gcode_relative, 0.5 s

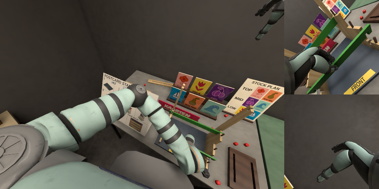R 588 -245 566, 49 0 -87, 87 0 49, 81, tips 13 -10 103, 18 89 104, 3 90 105. L 290 -150 101, 9 -1 -100, -96 26 -9, 2, tips 13 -32 104, 20 -46 105, 5 -46 105. Base. Head 17 46. Camera 93 21 659, 63 21 -75, 30 -96 -2

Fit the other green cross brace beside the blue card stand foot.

T2 G91 G1 X1.0 Y-0.2 Z-18.4 A1.1 B0.9 C0.5 S0.4
